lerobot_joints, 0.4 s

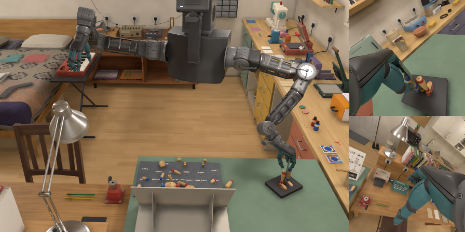R joints 107 79 -67 103 -93 94 -156, 479 -434 609, 0 0 -100, 100 0 0, 96, tips 15 -12 123, 21 106 124, 4 106 125, -13 107 122. L joints -25 85 -16 119 22 -84 137, 348 548 125, 11 14 -98, -9 -98 -15, 13, tips 15 -27 124, 15 -67 125, 6 -44 74, -10 -40 66. Torso joints 762. Base. Camera 1705 370 1186, -82 -24 -52, -29 96 0
{"right_j1.pos": 107.4, "right_j2.pos": 78.9, "right_j3.pos": -67.2, "right_j4.pos": 103.3, "right_j5.pos": -92.7, "right_j6.pos": 94.3, "right_j7.pos": -156.4, "right_grip.pos": 100, "right_thumb_x.pos": 15.0, "right_thumb_y.pos": -12.1, "right_thumb_z.pos": 123.1, "right_index_x.pos": 21.1, "right_index_y.pos": 105.7, "right_index_z.pos": 124.2, "right_middle_x.pos": 4.0, "right_middle_y.pos": 106.3, "right_middle_z.pos": 125.3, "right_ring_x.pos": -12.5, "right_ring_y.pos": 106.7, "right_ring_z.pos": 121.6, "left_j1.pos": -25.0, "left_j2.pos": 84.6, "left_j3.pos": -15.6, "left_j4.pos": 118.9, "left_j5.pos": 21.7, "left_j6.pos": -83.5, "left_j7.pos": 136.9, "left_grip.pos": 14, "left_thumb_x.pos": 15.0, "left_thumb_y.pos": -26.8, "left_thumb_z.pos": 124.4, "left_index_x.pos": 14.7, "left_index_y.pos": -66.7, "left_index_z.pos": 125.4, "left_middle_x.pos": 6.5, "left_middle_y.pos": -43.8, "left_middle_z.pos": 74.3, "left_ring_x.pos": -9.8, "left_ring_y.pos": -40.0, "left_ring_z.pos": 65.6, "t1.pos": 762.0, "forward.pos": 0.0, "left.pos": 0.0, "turn_left.pos": 0.0}

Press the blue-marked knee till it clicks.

{"right_j1.pos": 107.5, "right_j2.pos": 78.9, "right_j3.pos": -67.2, "right_j4.pos": 103.3, "right_j5.pos": -92.7, "right_j6.pos": 94.4, "right_j7.pos": -156.5, "right_grip.pos": 100, "right_thumb_x.pos": 14.9, "right_thumb_y.pos": -12.0, "right_thumb_z.pos": 123.1, "right_index_x.pos": 21.1, "right_index_y.pos": 105.6, "right_index_z.pos": 124.2, "right_middle_x.pos": 3.9, "right_middle_y.pos": 106.3, "right_middle_z.pos": 125.3, "right_ring_x.pos": -12.6, "right_ring_y.pos": 106.7, "right_ring_z.pos": 121.6, "left_j1.pos": -25.2, "left_j2.pos": 84.5, "left_j3.pos": -15.6, "left_j4.pos": 118.6, "left_j5.pos": 22.1, "left_j6.pos": -82.9, "left_j7.pos": 137.1, "left_grip.pos": 14, "left_thumb_x.pos": 14.9, "left_thumb_y.pos": -27.2, "left_thumb_z.pos": 124.3, "left_index_x.pos": 14.2, "left_index_y.pos": -67.5, "left_index_z.pos": 125.8, "left_middle_x.pos": 6.6, "left_middle_y.pos": -43.4, "left_middle_z.pos": 73.5, "left_ring_x.pos": -9.8, "left_ring_y.pos": -40.1, "left_ring_z.pos": 65.2, "t1.pos": 761.8, "forward.pos": 0.1, "left.pos": 0.0, "turn_left.pos": 0.0}
